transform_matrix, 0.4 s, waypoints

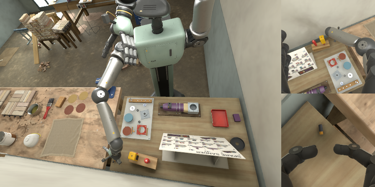R 679 -445 42, 14 -40 -90, -79 -59 14, 24, tips 0 -25 129, 23 103 129, 0 16 131, -23 103 129. L 389 -188 707, 69 -38 -61, -58 -80 -15, 126, tips 0 76 145, 23 -74 147, 0 -74 147, -23 -74 147. Base. Camera 792 -35 1087, -50 -15 -85, 6 98 -21
right matrix: 0.591 -0.794 0.139 0.679 -0.699 -0.591 -0.403 -0.445 0.402 0.141 -0.905 0.042; gripper: 0.024; thumb: 0.000 -0.025 0.129; index: 0.023 0.103 0.129; middle: 0.000 0.016 0.131; ring: -0.023 0.103 0.129
left matrix: 0.430 -0.579 0.693 0.389 -0.459 -0.801 -0.385 -0.188 0.778 -0.153 -0.610 0.707; gripper: 0.126; thumb: 0.000 0.076 0.145; index: 0.023 -0.074 0.147; middle: 0.000 -0.074 0.147; ring: -0.023 -0.074 0.147
base: 0.000 0.000 0.000

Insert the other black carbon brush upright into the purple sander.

right matrix: 0.551 -0.819 0.161 0.692 -0.694 -0.557 -0.456 -0.455 0.463 0.139 -0.875 0.035; gripper: 0.016; thumb: 0.000 -0.019 0.129
left matrix: 0.429 -0.579 0.693 0.389 -0.459 -0.801 -0.385 -0.188 0.778 -0.153 -0.609 0.707
